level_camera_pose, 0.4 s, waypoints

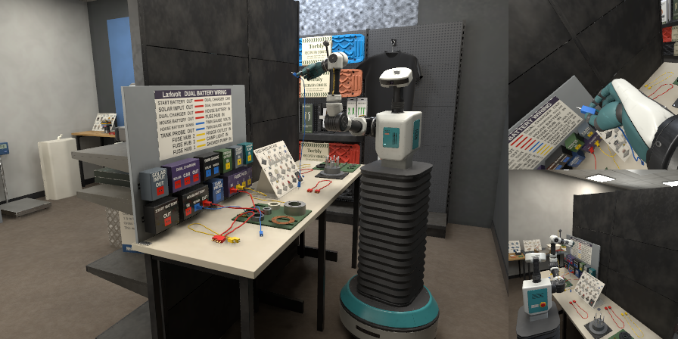R 230 -61 2007, -90 40 -14, -15 0 99, 3, tips 16 34 124, 16 58 125, 7 45 63, -10 43 55, -22 42 50. Base. Camera 1453, 0 21 98, 100 2 0
R557485752410540486485500599003t500500500i500500500m500500500r500500500l500500500 B500500500

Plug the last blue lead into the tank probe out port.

R557485752410541486484500599000t501510497i501490497
